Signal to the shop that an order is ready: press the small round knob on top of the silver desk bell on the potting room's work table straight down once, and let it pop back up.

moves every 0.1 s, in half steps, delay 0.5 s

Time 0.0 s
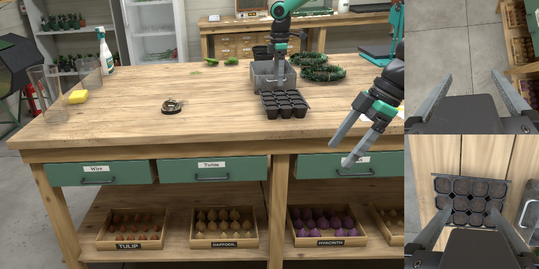C527 R565597541500600500504500600080e605493524 L569596404452588502504500600080e655519401

hold
B504500504
B514500513
B528500526
B542499538
B554498548
B562496556
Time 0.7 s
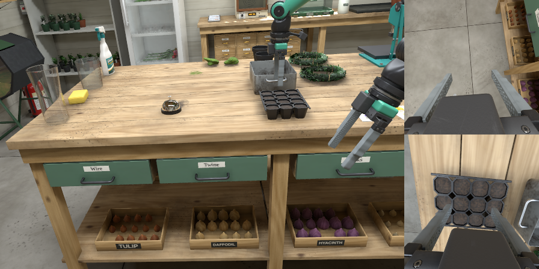C527 R565597541500600500504500600080e604493524 L569597404452588502504500600080e655519401

B566494560
B566493560
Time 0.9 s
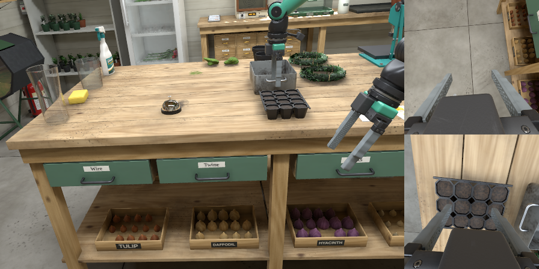C527 R560597540500600500502500600080e602493523 L568597403452588501502500600080e654519401

B562493557
B555493551
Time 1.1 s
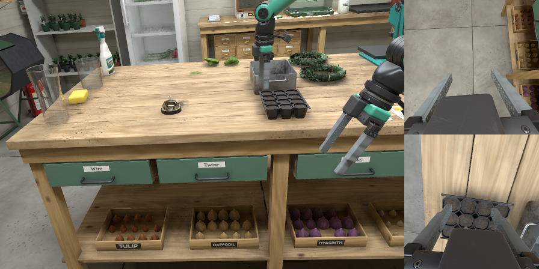C527 R542597533500600500494500600080e583493519 L559597397452588497494500600080e645519402

B544494541
B531495529
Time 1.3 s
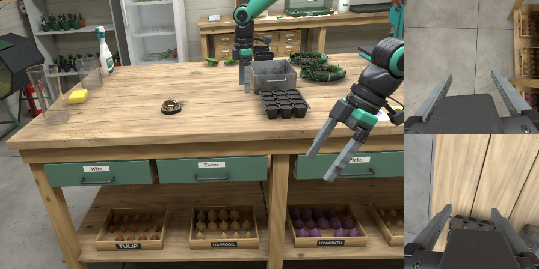C527 R527597527500600500488500599080e574493517 L553596392452588494488500599080e640519402

B517498516
hold
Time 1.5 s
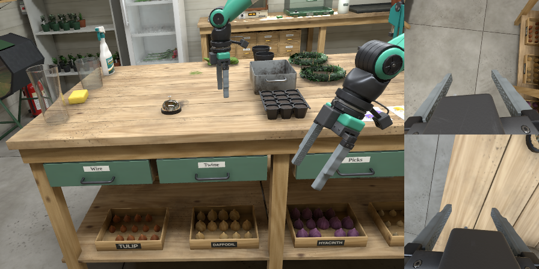C527 R503597516500600500478500598080e546493509 L543596385453588490478500598080e627519404

hold
hold
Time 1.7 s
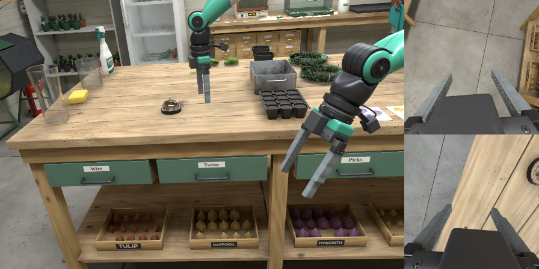C527 R489597508500600500472500596080e533493504 L537596380454588487472500596080e620519404

hold
hold
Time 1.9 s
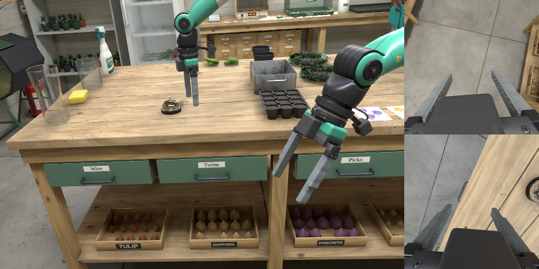C527 R484597504500600500469500595080e527493502 L535596377454588485469500595080e617519404

R498500502500502500460
R487496514501506504460e497496508
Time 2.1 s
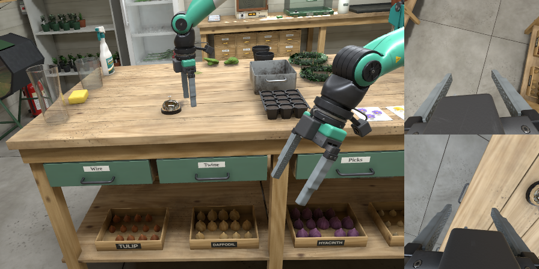C527 R484597504500600500469500595080e527493501 L535597377454588485469500595080e617519403

R474492530500514510460e499498516
R456486553501524516500e514512525
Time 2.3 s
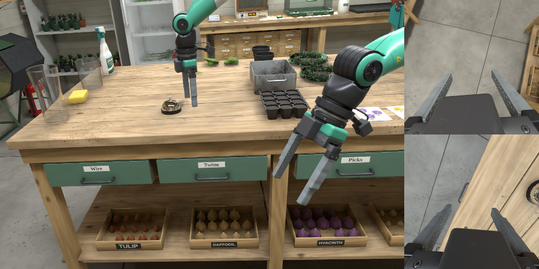C527 R484597504500600500469500595080e527493502 L535597377454588485469500595080e617519404

R443478571502532523460e525522531
R438472585501536527460e533530534
R437466592503538531464e533526534
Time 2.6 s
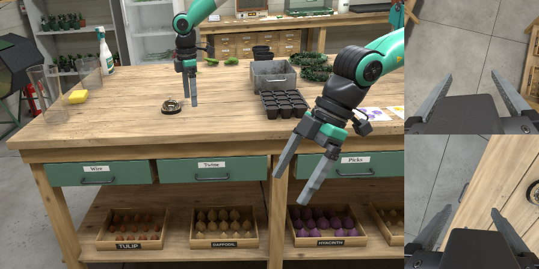C527 R484597504500600500469500595080e527493502 L535597377454588485469500595080e617519404

R439460595503540531500e533524532
R442456597505540531500e531522530
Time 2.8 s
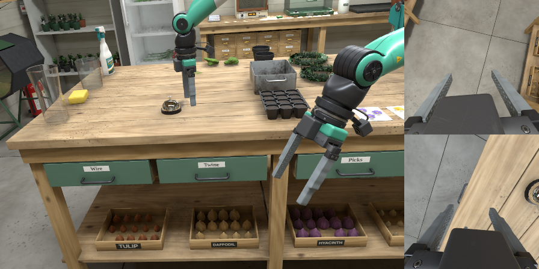C527 R483597506499600500472499596064e527493502 L535597377454588485469500595080e617519404

R446450598504540533500e532524528
R452446599504538533500e532522526
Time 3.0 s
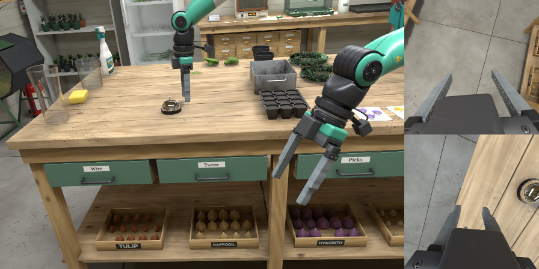C527 R478595512492600501481497598028e530495506 L535597377454588485469500595080e617519404

R456440598504538533500e534522524
R461436597504536533500
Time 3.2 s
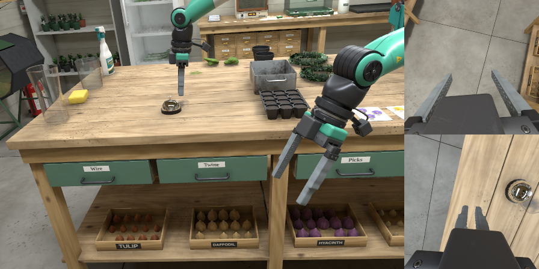C527 R473592519484599503491496600000e532497509 L535597377454588485469500595080e617519404

R465430595504536535500
R471428592504536535500
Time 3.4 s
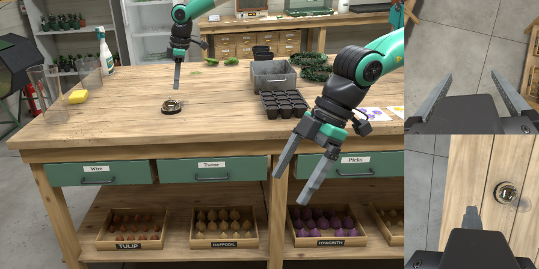C527 R468589526477597506502495600000e534498511 L535597377454588485469500595080e617519404

R477432581502532533500
R484442566501526527500
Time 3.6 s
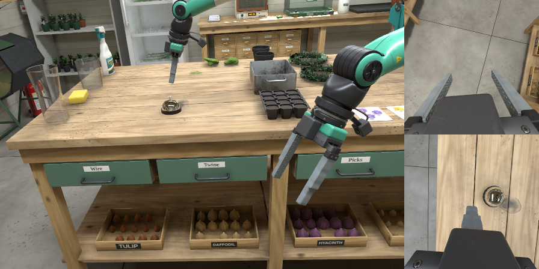C527 R465585534469595509513495599000e537500513 L535596377454588485469500595080e617519404

R490460543
hold
